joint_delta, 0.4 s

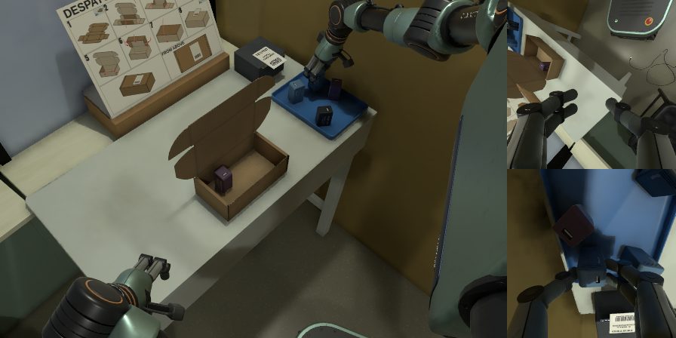R joints 17 47 33 53 -55 -109, 415 -696 69, 21 -9 -97, 42 91 1, 33, tips 0 -25 145, 12 25 146, -12 25 146. L joints 10 0 105 31 -107 -70, 475 123 230, 8 -48 -87, -13 86 -49, 40, tips 0 29 145, 12 -28 146, -12 -28 146. Torso joints 831. Base. Camera 238 318 926, 20 -57 -80, -93 -37 3

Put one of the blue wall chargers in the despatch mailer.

R329609781574428686485t500514496i500488497m500489497 L500501499501501500499t500500500i500501500m500501500 B500500500
